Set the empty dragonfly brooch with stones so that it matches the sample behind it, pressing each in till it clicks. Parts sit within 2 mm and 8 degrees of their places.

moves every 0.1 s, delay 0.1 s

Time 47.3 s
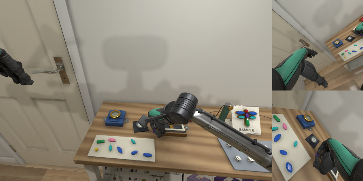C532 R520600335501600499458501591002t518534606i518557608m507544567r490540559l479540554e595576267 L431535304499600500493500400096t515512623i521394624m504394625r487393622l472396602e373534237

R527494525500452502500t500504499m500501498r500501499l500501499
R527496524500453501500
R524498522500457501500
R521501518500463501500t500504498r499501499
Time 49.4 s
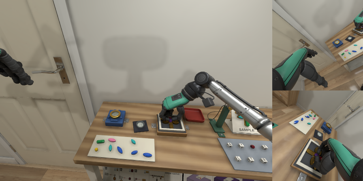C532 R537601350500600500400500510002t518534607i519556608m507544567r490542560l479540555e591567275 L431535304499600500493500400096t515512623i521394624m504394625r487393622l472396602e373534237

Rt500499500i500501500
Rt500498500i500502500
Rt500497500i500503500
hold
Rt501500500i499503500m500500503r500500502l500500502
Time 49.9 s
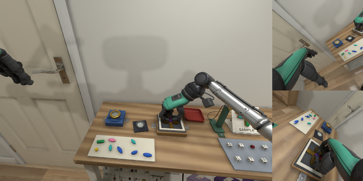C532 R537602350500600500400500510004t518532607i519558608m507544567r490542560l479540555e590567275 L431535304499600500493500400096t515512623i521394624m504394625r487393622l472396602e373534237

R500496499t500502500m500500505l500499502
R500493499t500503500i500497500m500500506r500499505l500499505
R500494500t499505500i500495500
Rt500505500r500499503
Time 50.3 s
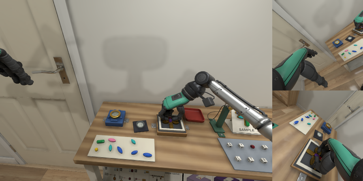C532 R537600350500600500400500510003t518533607i518559608m507543573r490541564l479539558e591567275 L431535304499600500493500400096t515512623i521394624m504394625r487393622l472396602e373534237

Ri501495500
Ri501495500
Ri501495500
Rt500502499
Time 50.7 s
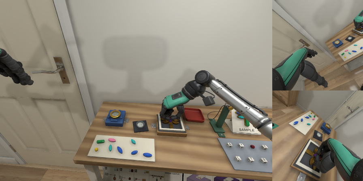C532 R537600350500600500400500510000t518537607i519554608m507543574r490540566l479539560e591566275 L431535304499600500493500400096t515512623i521394624m504394625r487393622l472396602e373534237

Rt500504500
Rt500504500
R500504499t500505500
R500509499t500502498i500497498l500500499
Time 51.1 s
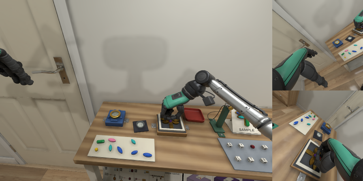C532 R537600350500600500400500510000t518540607i519552609m507544574r490540566l479539560e591567275 L431535304499600500493500400096t515512623i521394624m504394625r487393622l472396602e373534237

R501513499t500503497i500496497m500500497r500500498l500500498
R501516499t501503498i501495498r500500497l501500497
R501515499m500500497
Rm500500497r500500497l501501497
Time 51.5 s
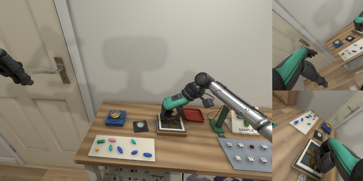C531 R537601351500600501401500510000t517540605i519551606m507544572r490540564l479539558e591568276 L431535304499600500493500400096t515512623i521394624m504394625r487393622l472396602e373534238

Rm500500497r500500497
Rm500500497l500500498
R501512499i500497500m500500498r500500498l500500498
R501503500t501501501i499500501m499500500r500501500l501500500
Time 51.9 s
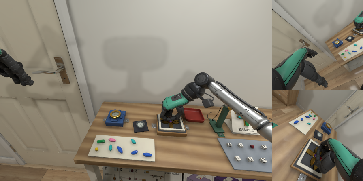C531 R537601351500600501401500510000t517540604i520551606m507544568r490540561l479540555e591567276 L431535304499600500493500400096t515512623i521394624m504394625r487393622l472396602e373534238

R499494499499499500500t501495502i499507501m500500504r500500503l500500502
R489492493500492500500t501491502i498512502m500500506r500500504l500498503
R477492484500484500500i498511501m500500503l500498503
R464495475500477500500m500500503r500500502l500499502
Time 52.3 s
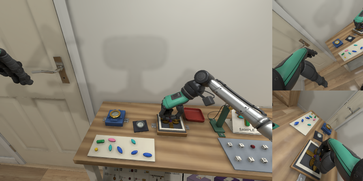C532 R533599348500600500400500502003t518534606i519559608m507543572r490540563l479539557e588567276 L431535304499600500493500400096t515512623i521394624m504394625r487393622l472396602e373534237

R455496470500471500500t500498500r500500502e479498511
R451498468500468500500r500500502l500501501e473497513
R452500469499468500500e469498513
R456504471499471500500l500501501
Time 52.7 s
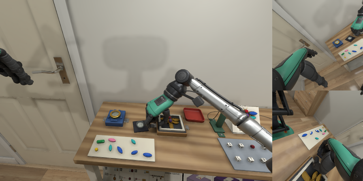C531 R517598337500600501406501466008t518531607i518563608m507543574r490540565l479538558e581567280 L431535304499600500493500400096t515512623i521394624m504394625r487393622l472396602e373534237

R463507475499476500500
R476508484500484501500
R488509492500492501500e492498502
R496506497
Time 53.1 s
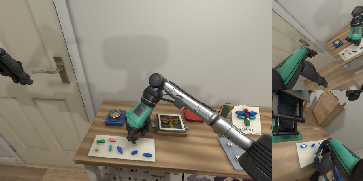C532 R502600327500600500424500435008t518531607i518563608m507543574r490540566l478539559e570567283 L431535304499600500493500400096t515512623i521394624m504394625r487393622l472396602e373534237

hold
R500501499500500500500
hold
hold
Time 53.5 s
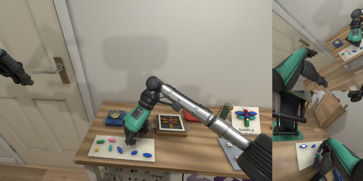C531 R501602326500600500425500434008t518531607i518563608m507543574r490540566l478539559e569566284 L431535304499600500493500400096t515512623i521394624m504394625r487393622l472396602e373534237

hold
hold
R495504502500501500500
R490508503500503500500
R490511503
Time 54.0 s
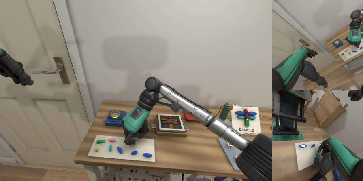C531 R499604327500600500425500434008t518531607i518563608m507543574r490540566l478539559e569567284 L431535304499600500493500400096t515512623i521394624m504394625r487393622l472396602e373534237

R494510502
R497507501500500500500
R499503500t500503500i501497500
R500501500t500505500i501494500
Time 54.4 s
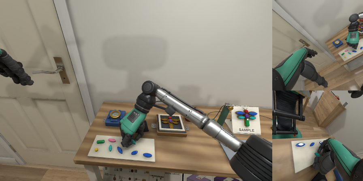C531 R497607328500600500424500436008t518531607i518563608m507543574r490540566l478539559e566568284 L431535304499600500493500400096t515512623i521394624m504394625r487393622l472396602e373534237

hold
Ri501494500
Rt499500500i501494500
Rt500499499i500498499
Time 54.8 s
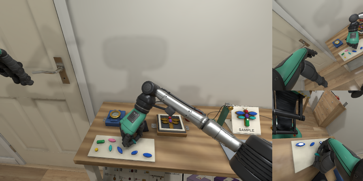C531 R497607328500600500424500436001t518534607i519557609m507543574r490540566l478539559e566568284 L431535304499600500493500400096t515512623i521394624m504394625r487393622l472396602e373534237

Rt500501498i500497497m500500497r500500497l501500498
Rt501503497
Rt501505498i501496498m500500497r500500497l501500497
R500497500t500504499m500500497r500500497
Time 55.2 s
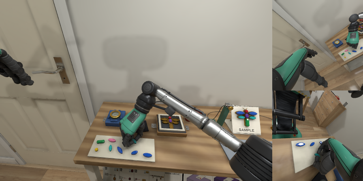C531 R497607328500600500424500436001t518534606i518557608m507544571r490540564l479539558e566568284 L431535304499600500493500400096t515512623i521394624m504394625r487393622l472396602e373534237

R501493500500502500500t500502500i501496499m500500497r500500497l500500498
R505490503500510500500i500497499m500500497r500501498l500501498
R511490506500520500500t500503499
R517492509500530500500
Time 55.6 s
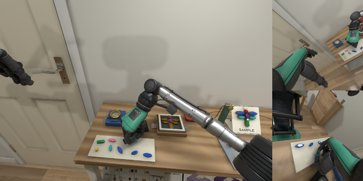C531 R499604329500600500415500448001t518534607i519556608m507544567r490541561l479540555e571568283 L431535304499600500493500400096t515512623i521394624m504394625r487393622l472396602e373534237

R521492512500538500500
R522493513500542501500e540505483
R522494513501543501500
R522495512500542500500i501497498
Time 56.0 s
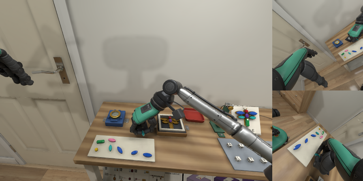C532 R508601334500600500400500504001t518534607i519556608m507544567r490541560l479540555e586570276 L431535304499600500493500400096t515512623i521394624m504394625r487393622l472396602e373534237

R522494513500542500500t501505498i501496498r499501499
R522495513500542500500m500501499r499501498l500500499
R522496513500542500500m500501498l500501498
R522497512500542500500i500495498r500501498
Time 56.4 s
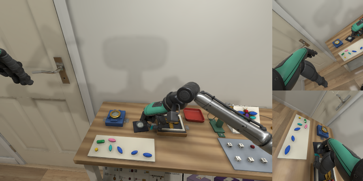C532 R516599339500600500417500555001t518534607i519556608m507544567r490541559l479540554e594571271 L431535304499600500493500400096t515512623i521394624m504394625r487393622l472396602e373534237

R522497512500543500500
R522497513501543500500m500500499
R521498513501542499500
R519500512500538499500
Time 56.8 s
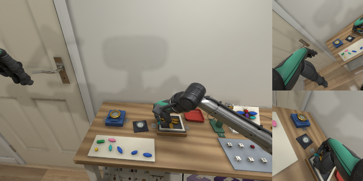C531 R527598346499600500472499596001t518534607i518556609m507545565r490542558l478541553e597571268 L431535304499600500493500400096t515512623i521394624m504394625r487393622l472396602e373534237

R516501510500532499500e491500507
R512503507500523499500e493499506
R507504504499514499500
R503503501499507500500t500504498
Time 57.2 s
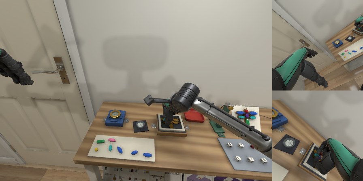C532 R533599349500600500507500600001t518534607i518556609m507545565r490542558l478541553e594571270 L431535304499600500493500400096t515512623i521394624m504394625r487393622l472396602e373534237

Rt500503498i501497498m500500501
Rm500500502r500500501l500499501
R500499500500500499500r500499502
Rm500499502l501499502
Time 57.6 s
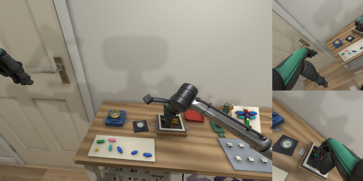C532 R533599349500600500510500600001t518534607i519556609m507544566r490542558l478541553e594572270 L431535304499600500493500400096t515512623i521394624m504394625r487393622l472396602e373534237

hold
hold
R500502500
R499503500
R499504500500501500500
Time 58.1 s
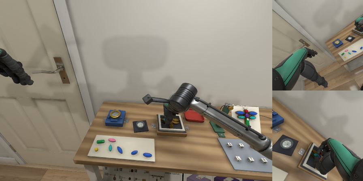C532 R533599349500600500510500600001t518534607i519556609m507543567r490541560l479540555e594572271 L431535304499600500493500400096t515512623i521394624m504394625r487393622l472396602e373534237

R499504500
R500504500
Rt500503499i500498499
Rt500501500i500499500
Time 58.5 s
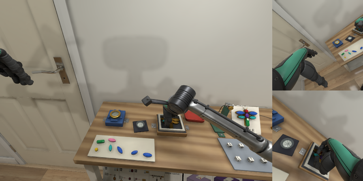C532 R532601349500600500511500599001t518534607i519556608m507543567r490541560l479540555e593572270 L431535304499600500493500400096t515512623i521394624m504394625r487393622l472396602e373534237

Rt500499500i500501500
Rt500498500i500502500
Rt500497500i500503500
R500500499i499505500m500500502r500500502l500500502
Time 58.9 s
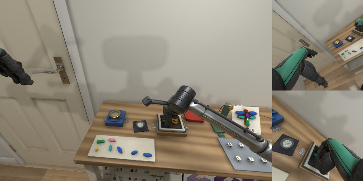C532 R532601349500600500511500599002t518533607i519556608m507543567r490541560l479540555e593572270 L431535304499600500493500400096t515512623i521394624m504394625r487393622l472396602e373534237

Rt499500500m500500504l500499502
Rt500501500m500500505l500499504
R500499500m500500504r500500502
R500496500i500500499r500500502
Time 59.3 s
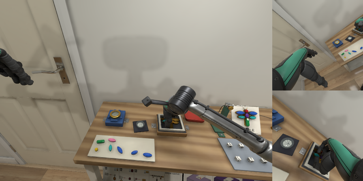C532 R532601349500600500511500599005t518532607i518561609m507543572r490541562l479539558e594572270 L431535304499600500493500400096t515512623i521394624m504394625r487393622l472396602e373534237

R500494500t500503499i501496499m499500502r500499504l500500501
R500495500t500505500i501494500
hold
Ri500495500
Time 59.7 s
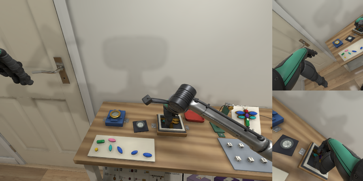C532 R533600349500600500511500599002t518534606i519558608m506543574r490540566l478539559e594572271 L431535304499600500493500400096t515512623i521394624m504394625r487393622l472396602e373534237

Ri500495500
Rt499501499i500495499
Rt500502499
Rt500504500
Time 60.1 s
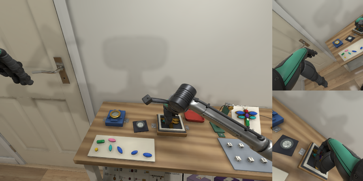C532 R533600349500600500511500599000t517538606i519552608m506543574r490540566l478539559e593572271 L431535304499600500493500400096t515512623i521394624m504394625r487393622l472396602e373534237

hold
R500504499t500504500
R500509499t500501499i500498499r500500499
R500512499t500502498i500496498m500500498r500500497l501501498
